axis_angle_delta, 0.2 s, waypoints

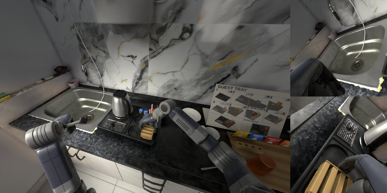R 518 -6 900, -5 -8 -100, 31 95 -9, 68, tips 15 4 124, 24 87 125, 7 87 125, -10 43 56, -22 42 51. L 442 395 1006, 21 13 -97, -83 -50 -25, 0, tips 21 -44 80, 17 -48 125, 6 -44 74, -10 -40 66, -22 -39 60. Base. Camera 121 3 1473, 80 2 -61, 3 -100 0

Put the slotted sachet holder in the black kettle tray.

right position: 0.0 -0.1 -0.3; rotation: 0.78 -0.63 -0.01 2.7; gripper: 5.3; thumb: 0.2 3.7 -0.6; index: -0.2 -2.0 -0.2; middle: -0.1 -1.8 -0.3; ring: 0.0 0.0 0.0; little: 0.1 0.0 0.0
left position: 0.0 0.0 0.0; thumb: 0.1 0.0 0.0; index: 0.0 0.0 0.0; middle: 0.0 0.0 0.0; ring: 0.0 0.0 0.0; little: 0.0 0.0 0.0
base: 0.0 0.0 0.0
